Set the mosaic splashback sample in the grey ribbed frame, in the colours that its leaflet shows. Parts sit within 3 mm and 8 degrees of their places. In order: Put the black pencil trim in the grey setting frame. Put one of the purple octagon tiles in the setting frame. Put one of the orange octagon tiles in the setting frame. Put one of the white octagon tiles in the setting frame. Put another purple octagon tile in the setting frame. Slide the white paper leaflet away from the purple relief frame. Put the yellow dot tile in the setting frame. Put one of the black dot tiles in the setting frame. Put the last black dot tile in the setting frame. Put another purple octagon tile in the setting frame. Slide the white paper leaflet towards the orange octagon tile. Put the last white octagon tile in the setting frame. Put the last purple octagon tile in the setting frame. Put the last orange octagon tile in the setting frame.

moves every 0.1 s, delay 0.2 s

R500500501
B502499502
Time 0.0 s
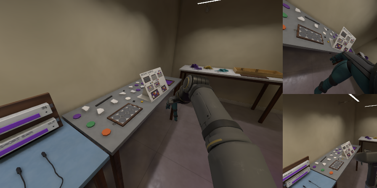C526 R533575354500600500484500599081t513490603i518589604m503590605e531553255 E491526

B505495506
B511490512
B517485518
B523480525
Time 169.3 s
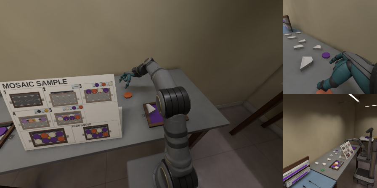C543 R467604382448576461441501581043t513501605i513578606m506536562e523563306 E488544

R438514537501510501500
R442515527501509501500
R449514517501507501500
R462513508501506501500
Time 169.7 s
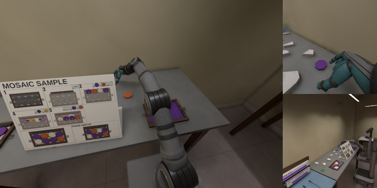C543 R448608395445577467449501586043t513501605i513578606m506536562e514577316 E488544

R474511503
R485508501
R492506500
R497503500500501500500
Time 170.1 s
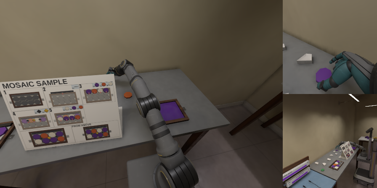C543 R436612398443577470454501589043t513501605i513578606m506536562e509584318 E488544

hold
R500500500
hold
hold
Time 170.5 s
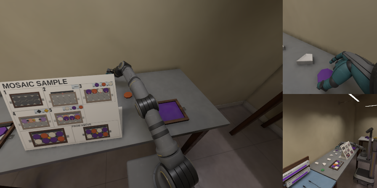C543 R435614398443577471455501590043t513501605i513578606m506536562e508585318 E488544

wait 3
R501499500
hold
hold
R501505500
R501511500
R501516500
R501517500t500502500i499498500
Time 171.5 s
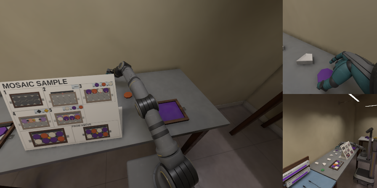C543 R434615398443577471455501590043t513501605i513578606m506536562e508585318 E488544

R501514500500499500500t500505500i500496500
R501510500
Rt500504500i500496500
Rt500504500i500496500
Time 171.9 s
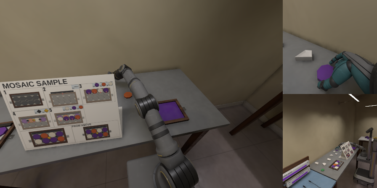C543 R435620398443577471455500589038t513504605i513574606m506536562e508585318 E488544

Ri500496500
Rt500499500i500496500
Rt500502500i500497500
Rt500507500i500493500m500500498
Rt501513499i501489499m500500497
hold
R500498500t501514499i501488499m500500497
R500492500i501487499m500500497
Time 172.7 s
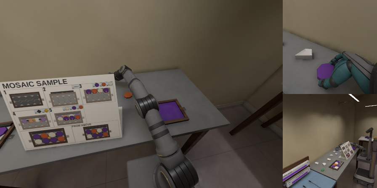C543 R435620398443577470455501589034t513507604i513570605m506536560e508585318 E488544

R502484500
R511475500m500500497
R523469500
R540470497
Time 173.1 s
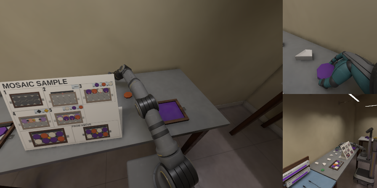C543 R435618398443577470455501589033t513508604i513570605m506536557e509584318 E488544

R555476494m500500498
R565483488e528455476
R569489483500500500500
R570492477
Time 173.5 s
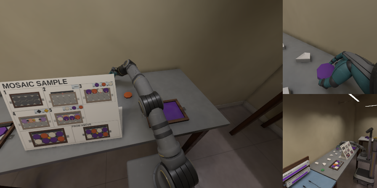C543 R447610397443577471455500589033t513508604i513570605m506537554e516573314 E488544

R569493473m500501499
R567493469
R566494465
R564494462
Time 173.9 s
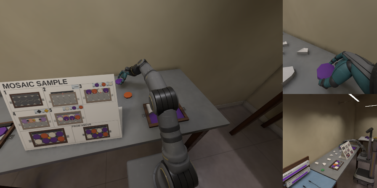C544 R470608395441576473458500591033t513508604i513570605m506537553e525562307 E488544

R562494460
R560494457
R559494456
R557494454
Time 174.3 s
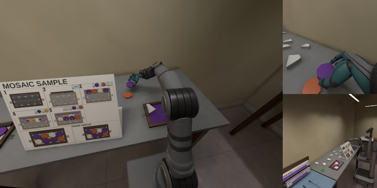C544 R490606383441576473458500591034t513508604i513570605m506538553e531554295 E488544

R556494452
R555494451
R554493450
R553493448
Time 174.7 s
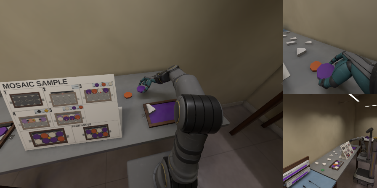C544 R507604369441577473458500591034t513508604i513570605m506538553e536550282 E488544

R551493447
R550494446
R549494446
R549494445
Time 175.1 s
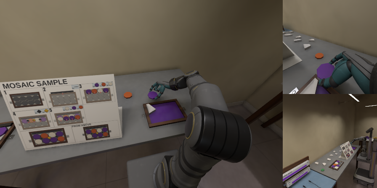C544 R524602352441577473458499591034t513508604i513570605m506538553e537548270 E488544

R548494445
R544494448
R539495453
R531496462
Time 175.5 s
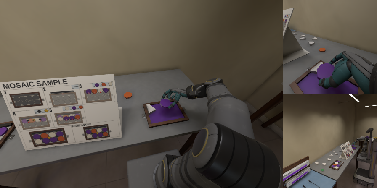C544 R538600335441577473458499591034t513508604i513570605m506538553e537549260 E488544

R523497472
R514497483
hold
hold
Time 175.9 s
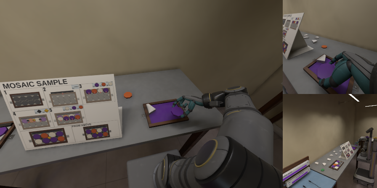C544 R548599323442577473458500591034t513508604i513570605m506538553e536549257 E488544

hold
R501500501
hold
hold
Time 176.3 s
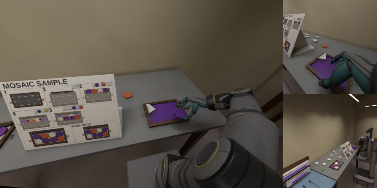C544 R549599322442577472457500591034t513508604i513570605m506538553e536549257 E488544

R500500501 B499503500
B498508500
B496515500
B495521500
B493527500
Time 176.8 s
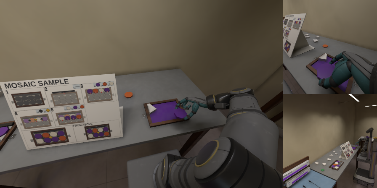C544 R543599321442576472457500590034t513508604i513570605m506538553e531549256 E488544

B491532501
B490538501
B489543500
B488548500
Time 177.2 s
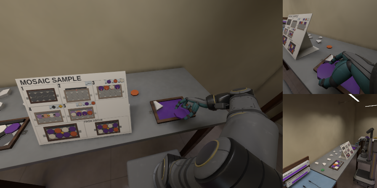C544 R543602318442576472457500590034t513508604i513570605m506538553e530552253 E488544

B486552501
B485557501
B484561501
B483564501
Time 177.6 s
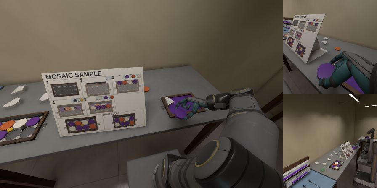C544 R541598316442576472457500590034t513508604i513570605m506538553e529549251 E488544

B483566500
B482569500
B482571501
B481572501
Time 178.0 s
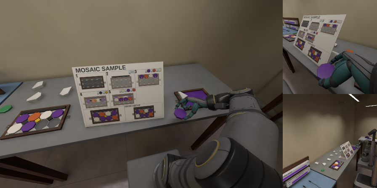C545 R537597320442576473458500591034t513508604i513570605m506538553e524547255 E488544

B481573501
B481573501
B481573501
B481572500
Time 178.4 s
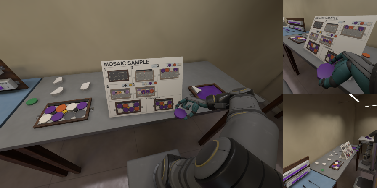C544 R540600315442577472457500591034t513508604i513570605m506538553e528550250 E488544

B481571500
B482568501
B483566501
B484563501
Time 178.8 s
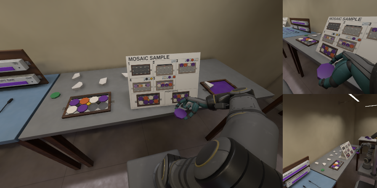C544 R538598318442577472457500590034t513508604i513570605m506538553e526548253 E488544

B484560501
B485556501
B486552500
B488548500
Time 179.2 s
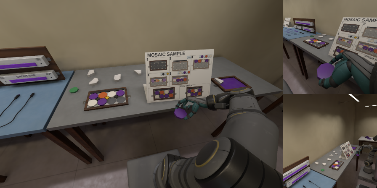C544 R542601319442577472457500590034t513508604i513570605m506538553e530551254 E488544

B489543500
B490537501
B492532501
B493526500
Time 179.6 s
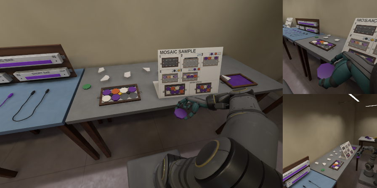C544 R544601324442577472457500590034t513508604i513570605m506538553e532552259 E488544

B495520500
B496514500
B498508500
hold
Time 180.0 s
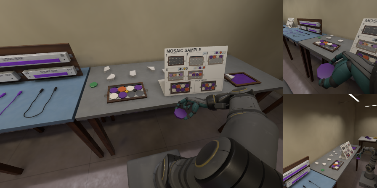C544 R550599323442577472457500590034t513508604i513570605m506538553e538549258 E488544

hold
hold
hold
R496501509500501500500
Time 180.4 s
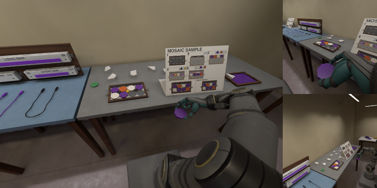C544 R546598319442577473458500591034t513508604i513570605m506538553e533548254 E488544

R490503518501502500500
R481505534501503501500
R472507546502505501500
R464509555502506501500
R458510558502506501500
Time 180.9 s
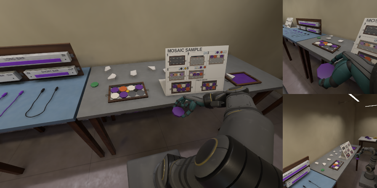C544 R543599325441576475460499592034t513508604i513570605m506538553e534548257 E488544

R454510558503507501500
R450510556503507501500
R447510554503507501500
R444511551503507501500
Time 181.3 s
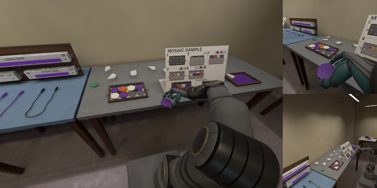C544 R531602343439576480466497594034t513508604i513570605m506538553e534547264 E488544

R441511548503507501500
R439511544504508501500
R437511540504508501500
R437512536503507501500
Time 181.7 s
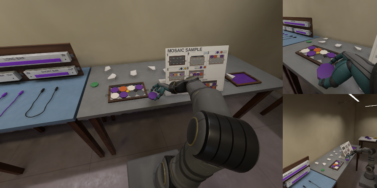C544 R516606361437576485470495595034t513508604i513570605m506538553e537548273 E488544

R442512530503506501500
R450512524503506501500
R463511516
R474510510
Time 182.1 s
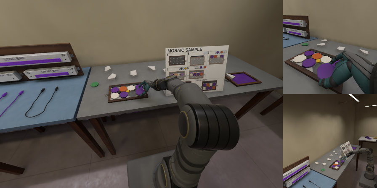C544 R497610372436576491477492597034t513508604i513570605m506538553e534549280 E488544

R485508506501502500500
R492506504
hold
hold
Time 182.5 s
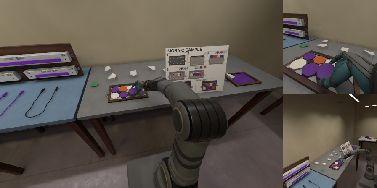C544 R489613376436576495480490597034t513508604i513570605m506538553e533549282 E488544

hold
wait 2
R501502500500498500500
R502504501500495500500
R502506501500492499500
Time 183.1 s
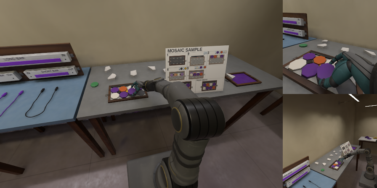C544 R488614376436576495480490598034t513508604i513570605m506538553e533550283 E488544

R501507501499491499500
R501507501499493499500
R500507501t500510499i500491499
R500505500t500503500i500497500
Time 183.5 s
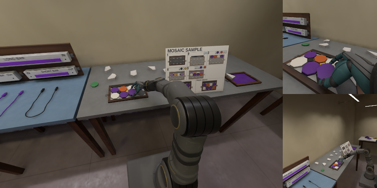C544 R488616376437577490473490596034t513508604i513570605m506538553e533551286 E488544

Rt500499500i500501500
Rt500498500i500501500
Ri500501500
Rt499497500i500502500
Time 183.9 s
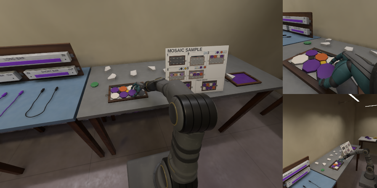C544 R488617376437577488471491595035t513507604i513572605m506538553e533551287 E488544

Rt499496500i500503500
hold
Rt498496500
Rt498496500
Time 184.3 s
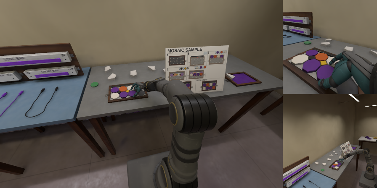C544 R488617376437577488471491595040t514504605i513575605m506538553e533551287 E488544

hold
R500500500
Rt497497499
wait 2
R501492500t497496500i500502500m500499504
R504484499t497496500m500500505
R517477495t498498500i500502500m500500506
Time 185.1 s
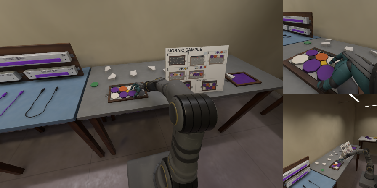C544 R488617376437577488471491595043t513501604i513575605m506537553e533551287 E488544

R533476489t501502500m500500505
R550479482m500500504
R561483475m500500503
R566486470
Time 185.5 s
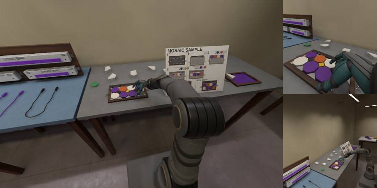C544 R496610373437577488471491595045t512500604i513577605m506537560e535549282 E488544

R568488465
R567489461m500500501
R565489458
R562489454
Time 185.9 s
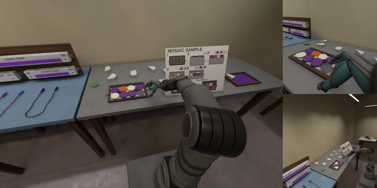C544 R517606363437577489471490595044t512501604i513577605m506537562e537548273 E488544

R560489451
R557489448
R554489445
R549490446
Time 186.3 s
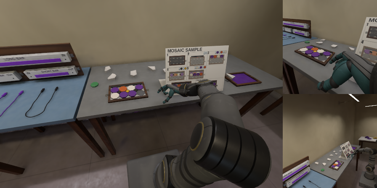C544 R533602346437577490473490596044t512501604i513577605m506537562e534547262 E488544

R543490449
R533492458
R523494468
R514497480
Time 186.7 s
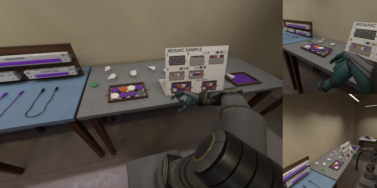C544 R547599330437577490473490596044t512501604i513577605m506537562e533548256 E488544

hold
hold
hold
hold
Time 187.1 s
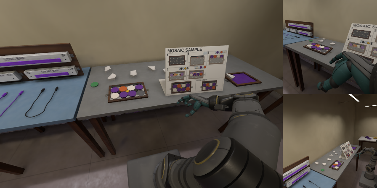C544 R550598325437577489472491596044t512501604i513577605m506537562e533548254 E488544

hold
hold
hold
R499500502
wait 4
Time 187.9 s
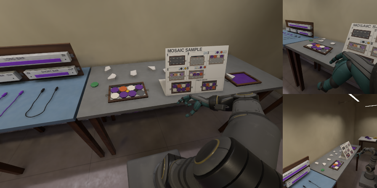C544 R550598325437577489472491596044t512501604i513577605m506537562e533548254 E488544

B500499500
B501495500
B502489500
B503482500
B504476500
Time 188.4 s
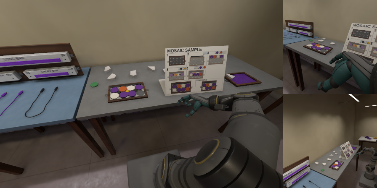C544 R548602325437577488471491595044t512501604i513577605m506537562e533552255 E488544

B505470500
B507465499
B508460499
B508455500
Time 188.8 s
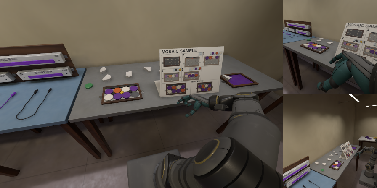C544 R554598330437577488471491595044t512501604i513577605m506537562e538548259 E488544

B509450500
B510445499
B511441499
B511437500
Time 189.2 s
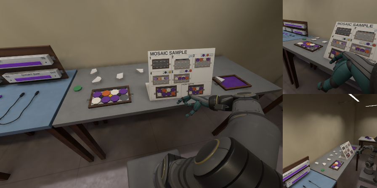C544 R555601329437577488470491595044t512501604i513577605m506537562e540551259 E488544

B511434500
B512432499
B513430499
B513428500
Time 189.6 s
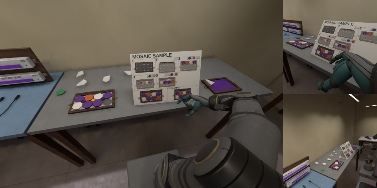C543 R556598331437577488471491595044t512501604i513577605m506537562e540548261 E488544

B513426500
B513425499
B514425499
B514426499
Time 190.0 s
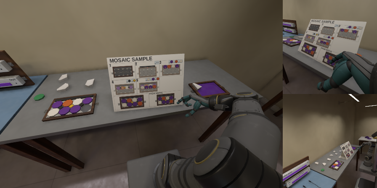C543 R557598331437577488470491595044t512501604i513577605m506537562e542548260 E488544

B513427500
B513428500
B513430499
B512433499
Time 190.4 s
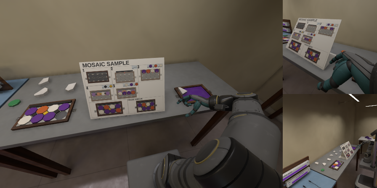C543 R558602332437577489472491596044t512501604i513577605m506537562e541552262 E488544

B511435500
B511438500
B511442499
B510446499
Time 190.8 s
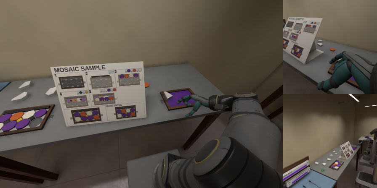C544 R558600326437577488470491595044t512501604i513577605m506537562e543550256 E488544

B509451500
B508456500
B507461500
B506466499
